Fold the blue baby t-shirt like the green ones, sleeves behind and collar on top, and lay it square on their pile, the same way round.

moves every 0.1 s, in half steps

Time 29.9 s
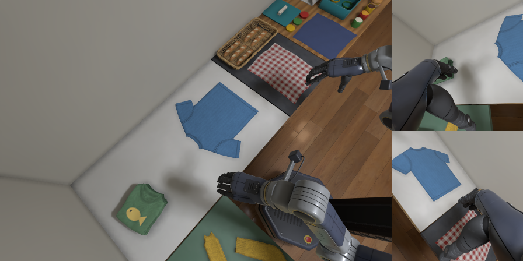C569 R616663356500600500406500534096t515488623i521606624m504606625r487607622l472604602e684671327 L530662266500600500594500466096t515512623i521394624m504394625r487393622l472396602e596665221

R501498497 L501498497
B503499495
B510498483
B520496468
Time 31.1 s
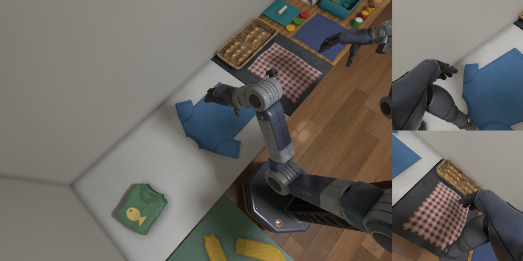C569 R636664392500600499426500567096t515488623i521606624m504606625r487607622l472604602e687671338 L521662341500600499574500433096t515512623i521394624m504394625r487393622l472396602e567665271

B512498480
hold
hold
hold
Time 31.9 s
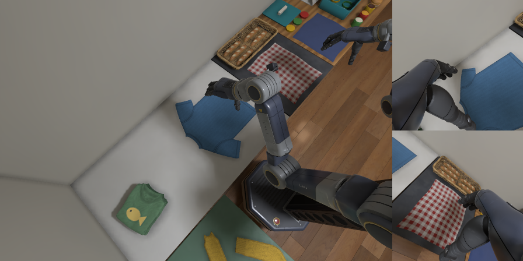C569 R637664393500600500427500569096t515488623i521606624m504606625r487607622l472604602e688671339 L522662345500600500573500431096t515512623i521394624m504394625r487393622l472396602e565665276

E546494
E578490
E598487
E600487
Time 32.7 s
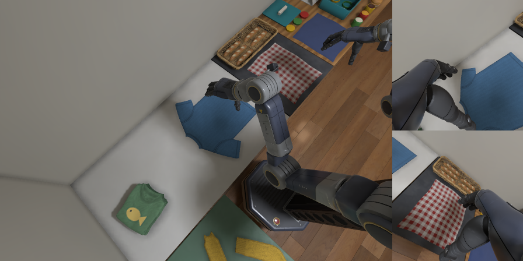C569 R637663393500600500427500569096t515488623i521606624m504606625r487607622l472604602e688671339 L522662344500600500573500431096t515512623i521394624m504394625r487393622l472396602e565665276

hold
hold
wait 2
B501500500
B509502500
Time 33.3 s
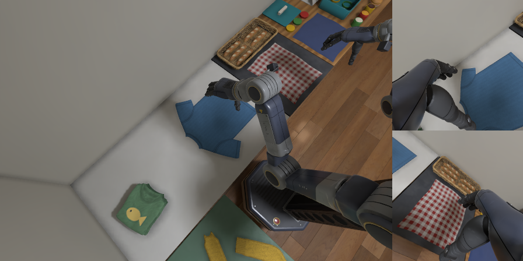C569 R637663393500600500427500569096t515488623i521606624m504606625r487607622l472604602e688671339 L522662344500600500573500431096t515512623i521394624m504394625r487393622l472396602e565665276

B522504500
B534507500
B542508500
B545508500
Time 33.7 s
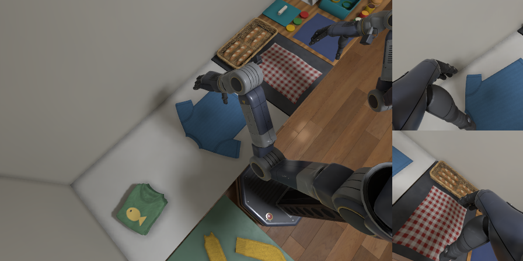C569 R623663402500600500428500569096t515488623i521606624m504606625r487607622l472604602e676671346 L508662353500600500573500431096t515512623i521394624m504394625r487393622l472396602e554665284

B541508500
B533507500
B522504500
hold
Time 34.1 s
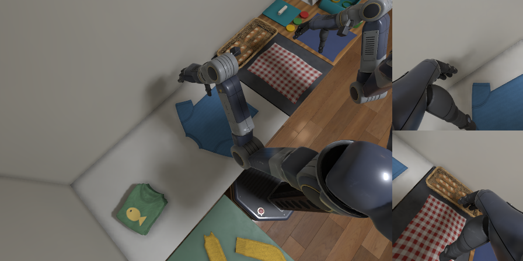C569 R611663409500600500427501569096t515488623i521606624m504606625r487607622l472604602e663671354 L496663360500600500573499431096t515512623i521394624m504394625r487393622l472396602e541665292

hold
hold
hold
hold
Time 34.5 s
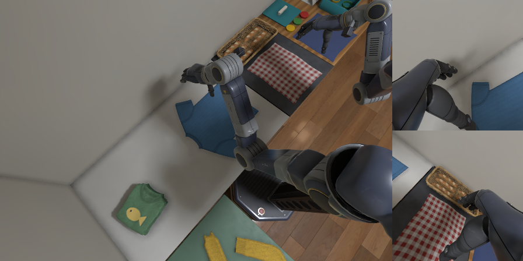C569 R614663408500600500428500569096t515488623i521606624m504606625r487607622l472604602e663671354 L498662359500600500573500431096t515512623i521394624m504394625r487393622l472396602e541665292

hold
hold
hold
hold
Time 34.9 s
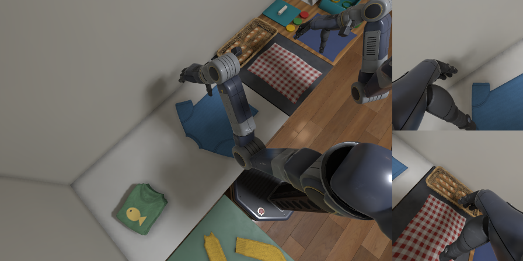C569 R613663409500600500427500569096t515488623i521606624m504606625r487607622l472604602e663671355 L497662360500600500573500431096t515512623i521394624m504394625r487393622l472396602e541665292

hold
R501500497
R499510498e501510502 L497510499e498508501
R499524498e502524504 L499526498e498526501
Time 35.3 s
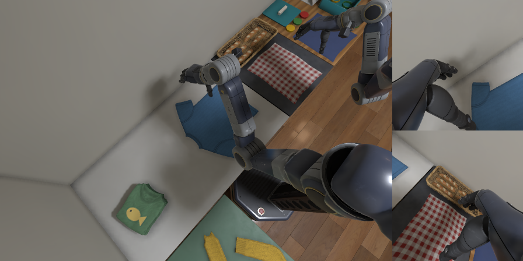C569 R613665409500600500427500569096t515488623i521606624m504606625r487607622l472604602e663672354 L497664360500600500573500431096t515512623i521394624m504394625r487393622l472396602e541666292

R499538498e498538501 L501540497e502538499
R501548497e493544490 L501546497e503544497
R501548497e493544490 L501546497e503542497
R501540497e497540499 L500542496e502540499
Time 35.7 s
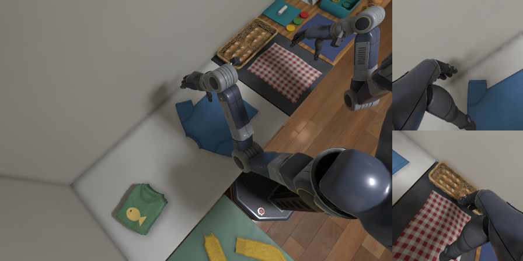C569 R613676409500600500428500569096t515488623i521606624m504606625r487607622l472604602e662681352 L497674360500600500573500431096t515512623i521394624m504394625r487393622l472396602e541675291

R501538497e501538502 L501538497e500538500
R501530497e508534512 L501530497e495536504
R501514497e511522519 L501514497e492524508
hold
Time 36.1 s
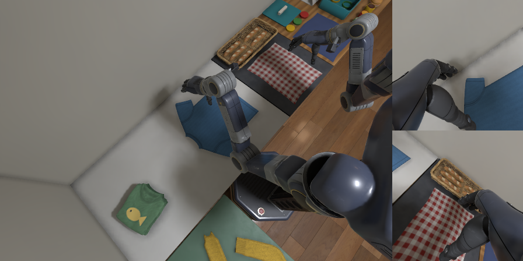C569 R613681409500600500428500569096t515488623i521606624m504606625r487607622l472604602e663689354 L497680360500600500573500431096t515512623i521394624m504394625r487393622l472396602e541683292

hold
hold
hold
R484500494t500502501i500498501m500498500r500498500l500498501 L494502501t500498501i500502501m500502500r500503500l500502501
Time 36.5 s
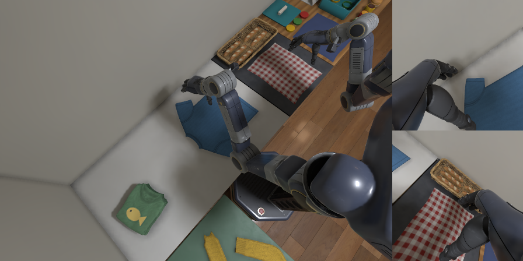C569 R612681408500600500428500569096t515488623i521606624m504606625r487607622l472604602e663689355 L497680360500600500573500431096t515512623i521394624m504394625r487393622l472396602e540683292

R466500489t500510501i500490501m500489500r500489500l500492504 L487506506t500490501i500510501m500511500r500511500l500508504
R454500485t500511501i500489501m500488500r500488500l500492504 L484508507t500489501i500511501m500512500r500512500l500508504
R447500484t500513500i500487500m500488500r500488500 L482508508t500487500i500513500m500512500r500512500
R440500483t500512500i500489500m500488500r500488500l501495503 L478510510t500488500i500511500m500512500r500512500l501505503
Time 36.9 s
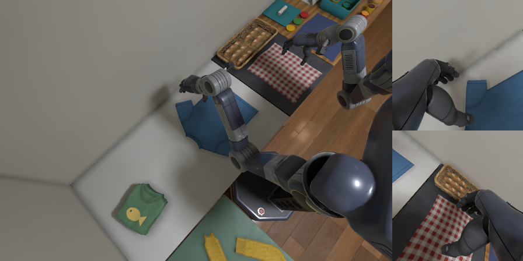C569 R601681406500600500428500569076t515501624i521592625m504593625r488593622l472596606e661688358 L493681362500600500573500431077t515499624i521408625m504407625r488407622l472404606e539682293

R431502483t500513500i500488500m500488500r500488500l501488503 L477512512t500487500i500512500m500512500r500512500l501512503
R425504483t500514500i500488500m500488500r500488500l501483503 L475514513t500486500i500512500m500512500r500512500l501517503
R419506486t500512500i500489500m500488500r500488500l500488501e479486551 L473516514t500488500i500511500m500512500r500512500l500512501
R414510488t500510500i500488500m500488500r500488500l499494499e473482553 L473518514t500490500i500512500m500512500r500512500l499506499
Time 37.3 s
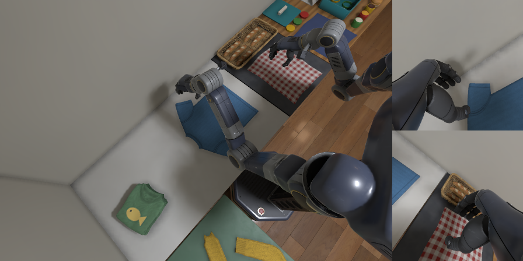C569 R584682403500600500427501569046t515516624i521577626m504578625r488578622l473579610e657686368 L487685366500600500573500431047t515484624i521423626m504422625r488422622l473421610e538680294

R411514487t500509500i500495500m500489500r500490500l499494499 L473522514t500491500i500505500m500511500r500510500l499506499
R410516490t500502500i500494500m500495500r500495500l500497500 L475524513t500498500i500505500m500505500r500505500l500503500
R411520492t500502500m500497500r500497500l500496500 L475526513t500498500i500504500m500503500r500503500l500504500
R412522493t500499500i500499500l500496500 L476526515t500501500i500501500l500504500
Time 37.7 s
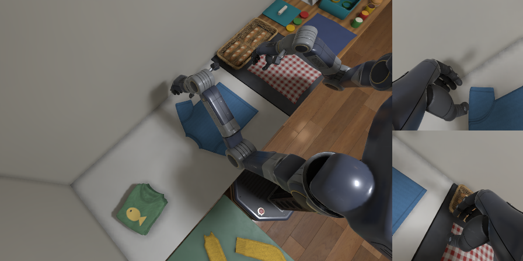C569 R564687401501600500427501569034t515521624i521570626m504570625r488570622l472575609e647682378 L482691369500600499573499431034t515479624i521430626m504430625r488430622l472425609e536679294

R413526497t500506499i500497499m500497499 L478528514t500493499i500504499m500503499
R418530502t500503500i500499500m500499500l500498500 L481532511t500497500i500501500m500501500l500502500
R423534504t500505499i500496499m500499499l500499500e457484521 L483534510t500495499i500504499m500501499l500501500
R430536505t501510498i500494499m500497499 L484534509t501490498i500506499m500502499
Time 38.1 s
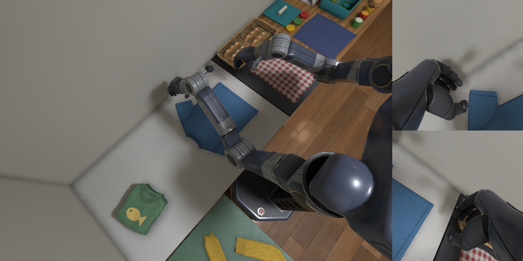C569 R545694401501600500427501569028t515526624i521568625m504568625r488570622l472572609e635679383 L477698372500600500573499431028t515474624i521432625m504432625r488430622l472428609e535679295

R437538506t500499500i500501500m500501500 L486534508t500501500i500499500m500499500
R443540506 L487534506
R450542507i500504501 L491534504
R459540507 L494534505
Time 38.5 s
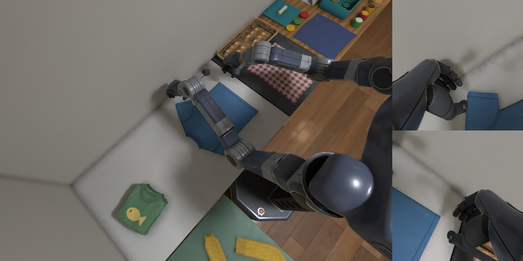C569 R532703403501600500427501569030t515525624i521569625m504569625r488570622l472572609e627677384 L474706374500600500573500431030t515475624i521431625m504431625r488430622l472428609e535679295

R468540506 L495534504
R474540505 L496532502
R480538504 L498530501
R486534502 L498528501
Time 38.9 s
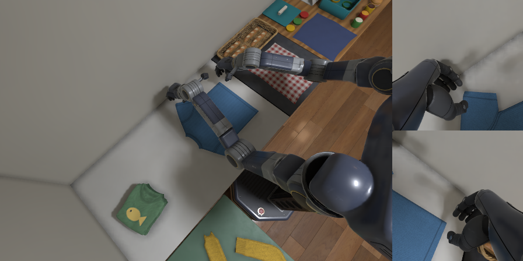C569 R527712404500600500427501569030t515524624i521569625m504569625r488570622l472572609e623677383 L473714375500600500573500431030t515475624i521431625m504431625r488430622l472428609e536679294

R490530502e494498501 L500524500
R494528501 L502522499
R497526499 L502520499
R499520498 L499514498
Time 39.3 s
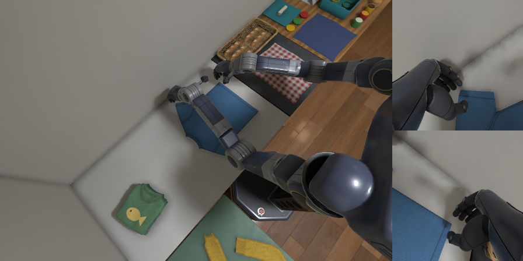C569 R525719404500600500427500569030t515524624i521569625m504569625r488570622l472572609e623677383 L473719375500600500573500431030t515475624i521431625m504431625r488430622l472428609e536680294

R499516498 L501510497
L501506497
R502502499
hold
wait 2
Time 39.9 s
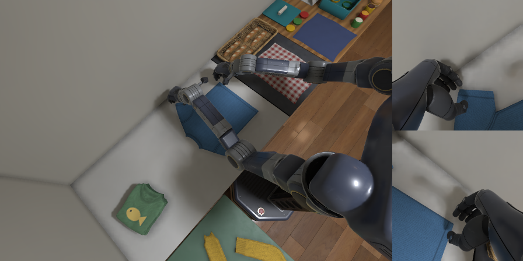C569 R525720404500600500428500569030t515524624i521569625m504569625r488570622l472572609e623678382 L473720375500600500573500431030t515475624i521431625m504431625r488430622l472428609e536680294

L502498499
R503496497
L504496498
hold
hold
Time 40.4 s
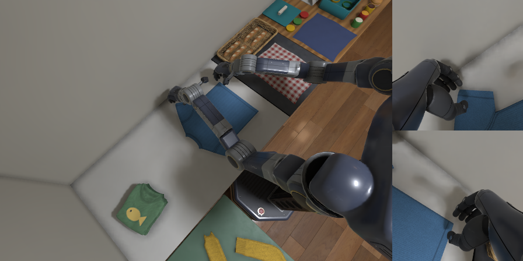C569 R525720404500600500428500569030t515524624i521569625m504569625r488570622l472572609e623678382 L473720375500600500573500431030t515475624i521431625m504431625r488430622l472428609e537680294

hold
R502500499t500502500i500499500r500498500l500498500 L501502497
R502504499t501509499i500495499m500498500 L499504498
R499508498t500503500i500498500m500499500 L498508496
R498512496t501510498i500494499m500497499 L498512496
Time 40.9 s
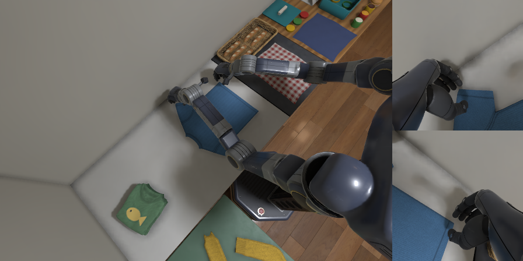C569 R525721404500600500427500569023t516529624i521566625m504568625r488568622l472570609e623678382 L473721375500600500573500431030t515475624i521431625m504431625r488430622l472428609e536680294

R499516498t499500500i500499500m500499500 L498516496
R501518497t499497501i500501501 L498518496
R501520497i500503501 L500520496
R500520496 L500518496
